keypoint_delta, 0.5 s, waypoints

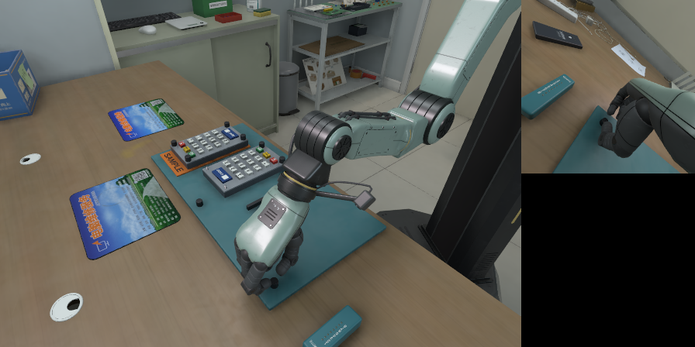R 8 495 325, -1 100 0, -76 0 -66, 7, tips 22 38 129, 24 75 131, 8 52 90, -13 48 80. Base. Camera 522, -2 62 78, 100 2 0

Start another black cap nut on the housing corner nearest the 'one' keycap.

R500501500497500497504500503t499500500i500500500m500500500r500500500 B500500500
